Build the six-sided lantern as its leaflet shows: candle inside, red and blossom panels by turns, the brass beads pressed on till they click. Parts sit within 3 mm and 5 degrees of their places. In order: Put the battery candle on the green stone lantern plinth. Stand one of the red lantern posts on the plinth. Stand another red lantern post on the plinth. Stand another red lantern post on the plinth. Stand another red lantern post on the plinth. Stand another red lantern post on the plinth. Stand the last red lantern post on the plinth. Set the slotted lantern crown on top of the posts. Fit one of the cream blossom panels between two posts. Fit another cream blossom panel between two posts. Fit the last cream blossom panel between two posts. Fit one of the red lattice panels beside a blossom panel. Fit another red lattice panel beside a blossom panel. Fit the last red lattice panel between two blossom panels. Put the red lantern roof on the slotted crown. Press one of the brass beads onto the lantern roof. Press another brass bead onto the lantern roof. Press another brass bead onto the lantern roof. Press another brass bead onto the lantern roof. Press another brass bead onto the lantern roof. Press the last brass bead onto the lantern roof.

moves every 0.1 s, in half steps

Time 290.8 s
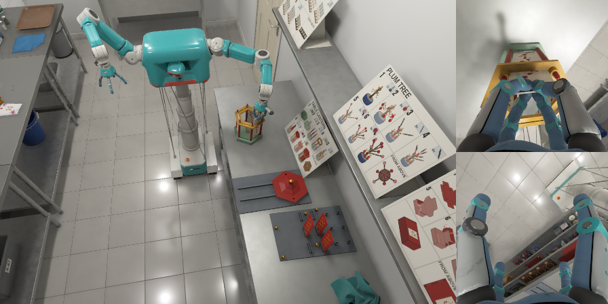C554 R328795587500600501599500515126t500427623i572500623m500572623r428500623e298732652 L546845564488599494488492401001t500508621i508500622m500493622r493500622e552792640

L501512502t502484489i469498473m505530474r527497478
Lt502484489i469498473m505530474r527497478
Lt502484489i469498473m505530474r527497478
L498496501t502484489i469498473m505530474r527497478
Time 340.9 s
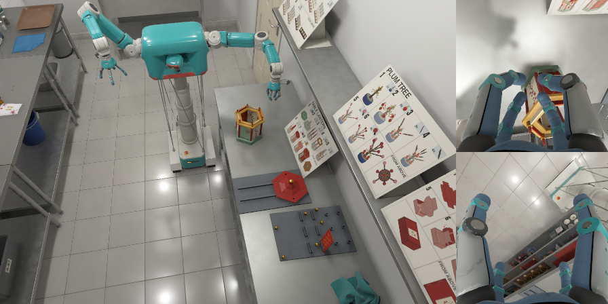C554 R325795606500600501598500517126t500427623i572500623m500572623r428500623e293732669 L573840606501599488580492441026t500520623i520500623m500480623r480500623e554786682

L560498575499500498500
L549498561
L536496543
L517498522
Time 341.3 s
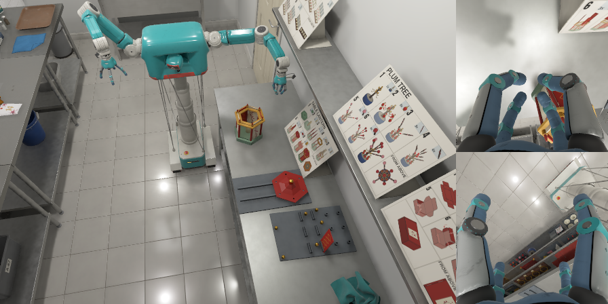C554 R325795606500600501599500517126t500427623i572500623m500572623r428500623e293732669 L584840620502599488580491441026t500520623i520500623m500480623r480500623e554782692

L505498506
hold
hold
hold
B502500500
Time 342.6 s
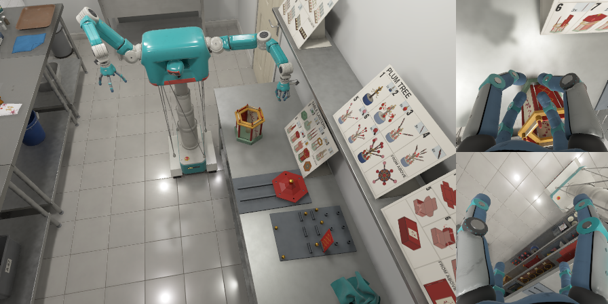C554 R328795588500600501599500517126t500427623i572500623m500572623r428500623e296732652 L587840602502599488580491441026t500520623i520500623m500480623r480500623e558782674

B543500501
B547500501
B552500500
B555500500
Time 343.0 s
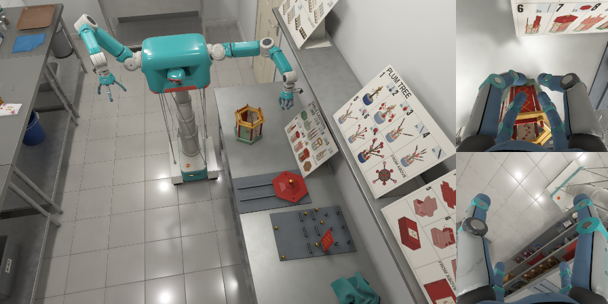C554 R331795571500600500599500517126t500427623i572500623m500572623r428500623e300732631 L590840584502599488580491441026t500520623i520500623m500480623r480500623e561782653

B557500500
L500498503 B561500500
B563500500
B566500499
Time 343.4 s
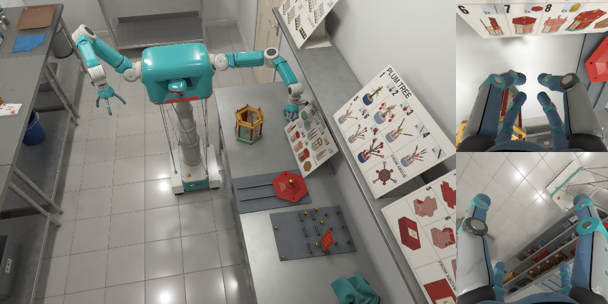C554 R335795545500600501599500517126t500427623i572500623m500572623r428500623e304732605 L595840558502599488580491441026t500520623i520500623m500480623r480500623e566782627

B568500499
B569500499
B570500499
B571500499
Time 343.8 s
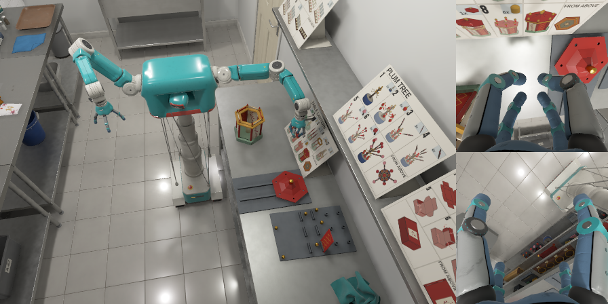C554 R341795515500600501599500517126t500427623i572500623m500572623r428500623e310732575 L600840528502599488580491441026t500520623i520500623m500480623r480500623e571782597

B574500499
B573500499
B574500499
B574500499
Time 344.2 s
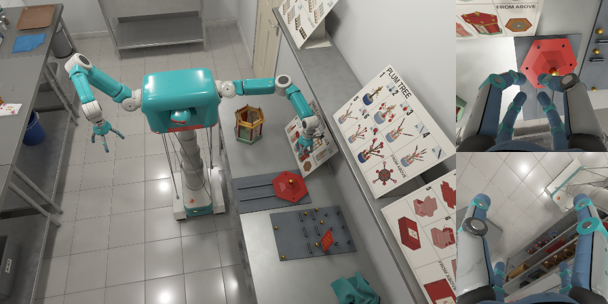C554 R346795483500600501599500517126t500427623i572500623m500572623r428500623e315732543 L605840495501599488580491440026t500520623i520500623m500480623r480500623e577782564

B572500499
B572500499
B572500500
B570500500
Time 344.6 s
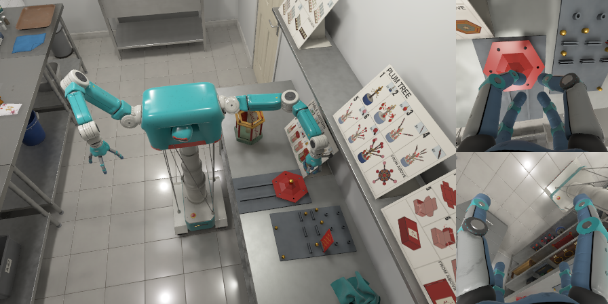C554 R352795447500600501599500517126t500427623i572500623m500572623r428500623e321732511 L611840460501599488580491440026t500520623i520500623m500480623r480500623e582782532

B567499499
B565499499
B563499502
B560500503
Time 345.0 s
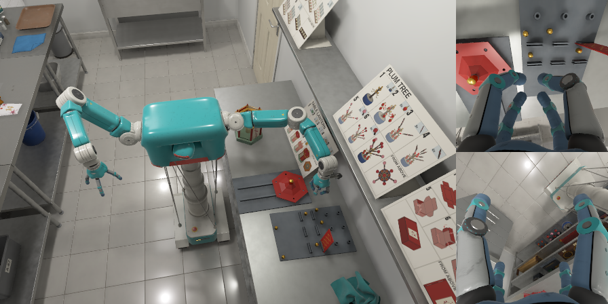C554 R356795419500600501599500516126t500427623i572500623m500572623r428500623e325732483 L616840429501599488579491440026t500520623i520500623m500480623r480500623e587782503

B558500503
B554500503
B551500502
B548500502
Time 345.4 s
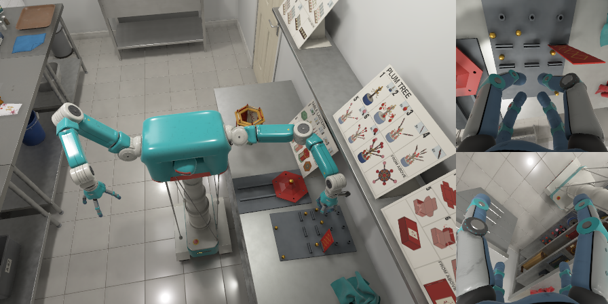C554 R360795395500600501599500516126t500427623i572500623m500572623r428500623e329732459 L619840405501599488579492440026t500520623i520500623m500480623r480500623e591782478

B544500502
B539500502
B534500502
B530500502
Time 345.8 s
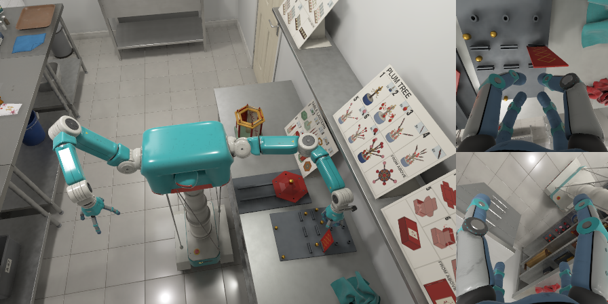C554 R363795377500600501599500516126t500427623i572500623m500572623r428500623e332732442 L622840388501599488579492440026t500520623i520500623m500480623r480500623e593782461

B526500502
B521500502
B516500502
B511500501
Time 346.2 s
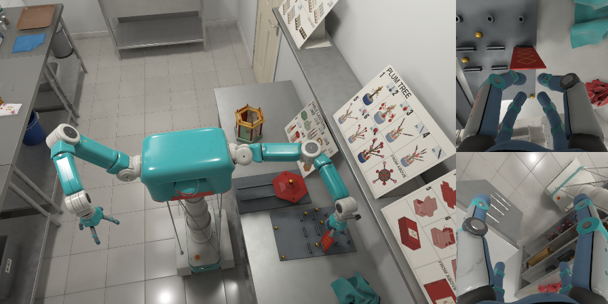C554 R364795368500600501599500516126t500427623i572500623m500572623r428500623e333732432 L624840378501599488579492440026t500520623i520500623m500480623r480500623e595782452

B506500501
hold
hold
hold
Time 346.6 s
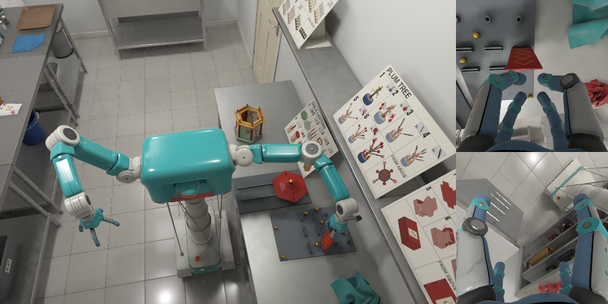C554 R365795366500600501599500516126t500427623i572500623m500572623r428500623e334732430 L624840377501599488579491440026t500520623i520500623m500480623r480500623e595782450

hold
hold
L502518503
L504536509
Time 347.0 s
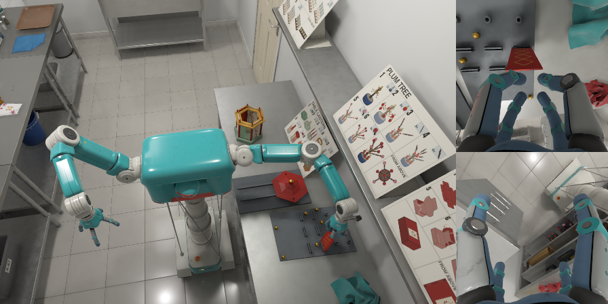C554 R365795366500600501599500516126t500427623i572500623m500572623r428500623e334732431 L624842378502599488580491440026t500520623i520500623m500480623r480500623e595782450

L504546509
L503548508
L501542504
L500530503
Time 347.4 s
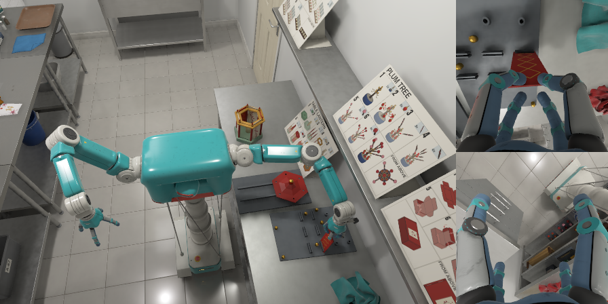C554 R365795366500600501599500516126t500427623i572500623m500572623r428500623e334732431 L625851379501599488579491440026t500520623i520500623m500480623r480500623e596785451

L501516502
hold
hold
hold
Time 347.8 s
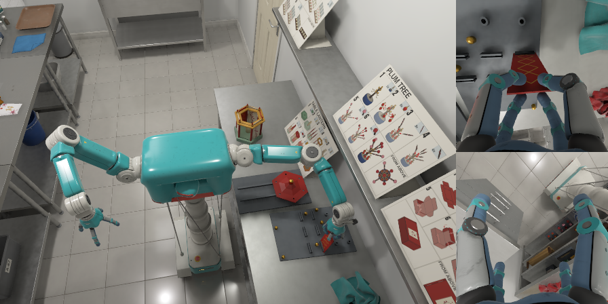C554 R365795366500600501599500516126t500427623i572500623m500572623r428500623e334732431 L625854379501599488579491440026t500520623i520500623m500480623r480500623e596786450

Lt500495500i496500500m500505500r504500500
hold
Lt500495500i496500500m500505500r504500500
Lt500495500i495500500m500506500r505500500
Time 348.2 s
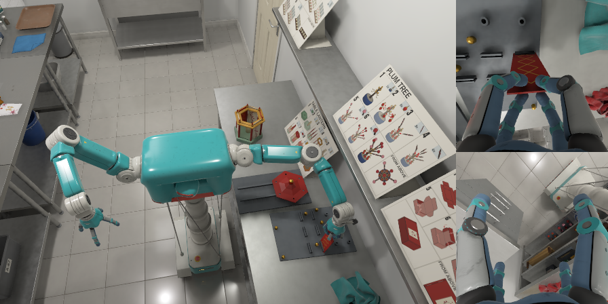C554 R365795367500600501599500516126t500427623i572500623m500572623r428500623e334732431 L625854379501599488579491440018t500515623i517500623m500484623r483500623e596786450

Lt500495500m500506500r505500500
Lt500495500i495500500m500506500
Lt500495500i495500500m500506500r505500500
Lt500495500i495500500m500506499r505500500
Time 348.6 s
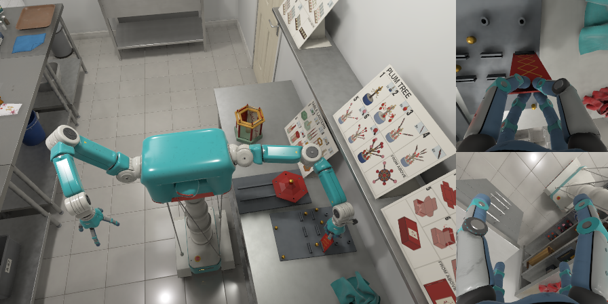C554 R365795366500600501599500516126t500427623i572500623m500572623r428500623e334732431 L625854379501599488579491440007t500510624i512500623m500489624r488500623e596786450

Lt500500499i495500500m500501499r505500500
L498498501i495500500r501500500
Lt500493496i492500495m500511494r508500495
Lt500483491i480500487m500524486r520500487
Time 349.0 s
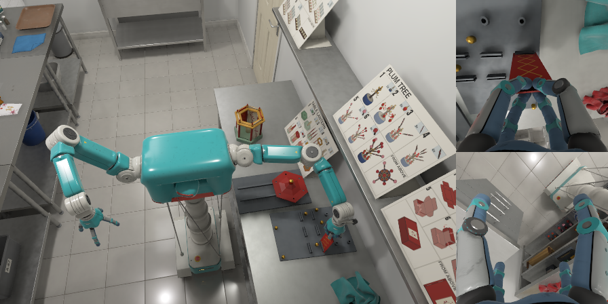C554 R365795366500600501599500516126t500427623i572500623m500572623r428500623e334732431 L625854379501599488579491440006t500510623i509500624m500490624r490500624e596786450

Lt500476485i471500476m500533475r530500476
Lt500476484i470500474m500533473r531500474
L500482500t500477483
L500454500
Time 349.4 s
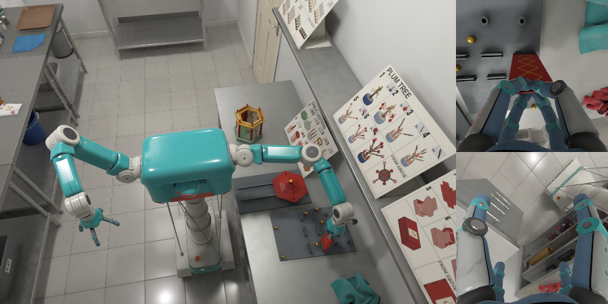C554 R365795366500600501599500516126t500427623i572500623m500572623r428500623e334732431 L625853379501599488579492440001t500507623i507500622m500493623r492500622e596786450

L486436488500494500500
L460434468502482499500
L442438451502474499500
L436442443501468502500
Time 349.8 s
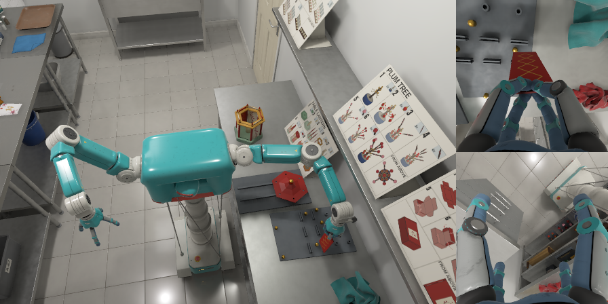C554 R365795367500600501599500516126t500427623i572500623m500572623r428500623e334732431 L618840373503599489586491450000t500506623i507500622m500493623r492500622e595783448

L433444443501466502500
L433444443501466502500
L432444444500466500500
L433446445500466500500
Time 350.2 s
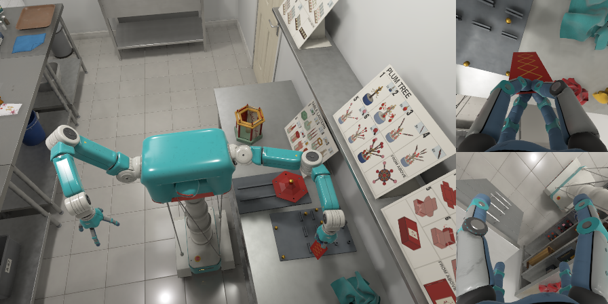C554 R365795366500600501599500516126t500427623i572500623m500572623r428500623e334732431 L603828360506599490596492473000t500506623i507500622m500493623r492500622e593783436

L432444444500466500500
L433444443500466500500
L435446444500466500500
L433444443500466500500
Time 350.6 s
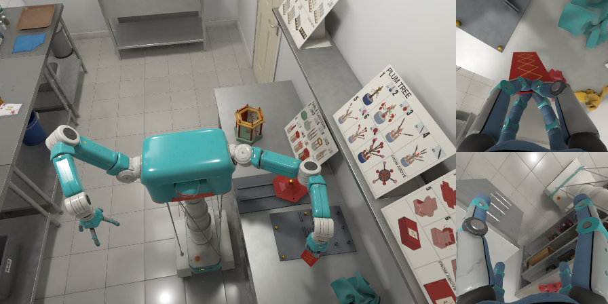C554 R365795366500600501599500516126t500427623i572500623m500572623r428500623e334732431 L589816347508599492600492499000t500506623i507500622m500493623r492500622e587782421

L432444444500466500500
L432446444500466500500e446464430
L436448446499468498500e443456438
L439448451499470498500e439456443
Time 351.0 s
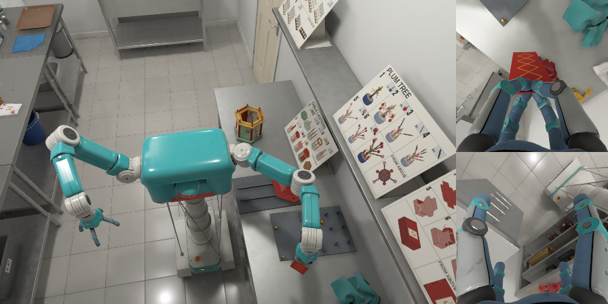C554 R365795366500600501599500516126t500427623i572500623m500572623r428500623e334732431 L576806335510599494597492522000t500506623i507500622m500493623r492500622e576775405

L447456457497474500500e444462453
L460466468497480500500
L475478481499488498500
L490490493
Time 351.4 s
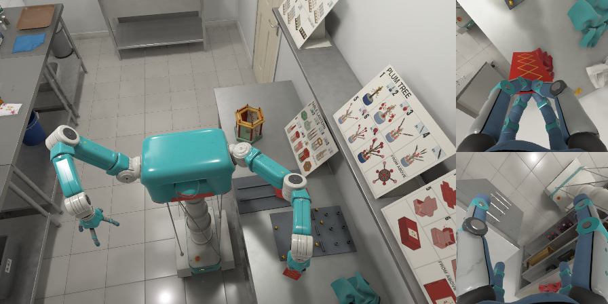C554 R365795366500600501599500516126t500427623i572500623m500572623r428500623e334732431 L566798327512599495592491539000t500506623i507500622m500493623r492500622e565768397

hold
hold
Lt500478484i470500474
hold
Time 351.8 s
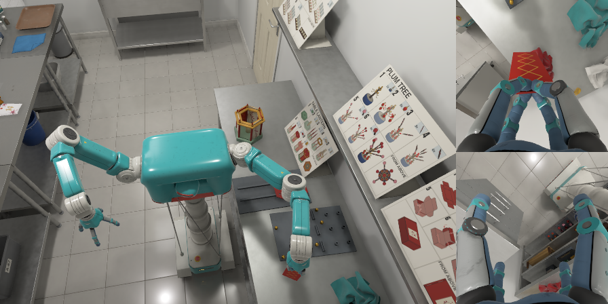C554 R365795366500600501599500516126t500427623i572500623m500572623r428500623e334732431 L565797326512599495591491540000t500506623i507500622m500493623r492500622e565768397

B496500500
B490500500
B485500500
L499492508 B481500500
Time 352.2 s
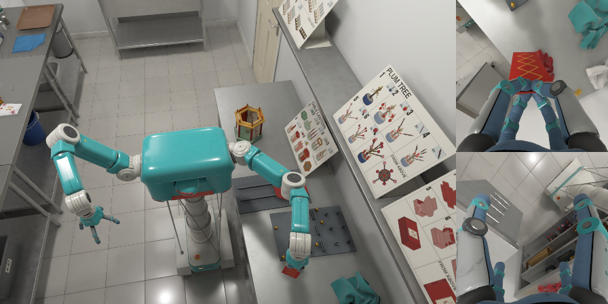C554 R364795369500600501599500516126t500427623i572500623m500572623r428500623e333732434 L565798328512599495591491539000t500507623i507500622m500493623r492500622e564768400

B476500500
B471500501
B467500501
B462500501
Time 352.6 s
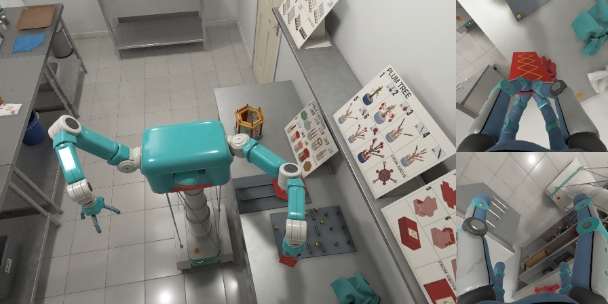C554 R362795382500600501599500516126t500427623i572500623m500572623r428500623e331732447 L562798342512599495591491539000t500507623i507500622m500493623r492500622e562768413

B458500501
B454500501
B450500502
B446500502
